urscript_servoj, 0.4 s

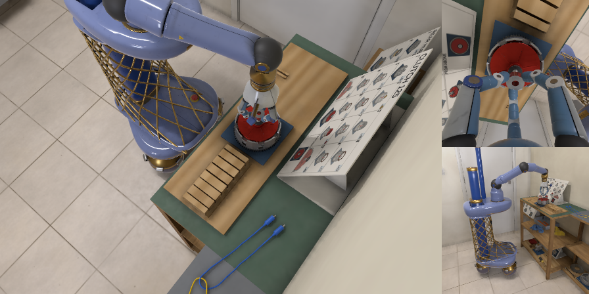R joints 45 58 66 82 -54 75 -147, 590 -86 947, -1 -1 -100, -99 16 0, 24, tips 0 -20 144, 17 11 145, -20 6 145. Torso joints 538. Base. Camera 858 -518 1838, -29 29 -91, 78 63 -5
servoj([0.7923, 1.0086, 1.1443, 1.4285, -0.9360, 1.3068, -2.5607])
rq_move(211)
set_thumb([0.000, -0.020, 0.144])
set_index([0.017, 0.011, 0.145])
set_middle([-0.020, 0.006, 0.145])
set_torso([0.538])
set_base([0.000, 0.000, 0.0000])

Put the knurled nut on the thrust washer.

servoj([0.7919, 1.0075, 1.1446, 1.4295, -0.9359, 1.3064, -2.5590])
rq_move(229)
set_thumb([0.000, 0.006, 0.129])
set_index([-0.015, -0.011, 0.118])
set_middle([0.018, -0.007, 0.118])
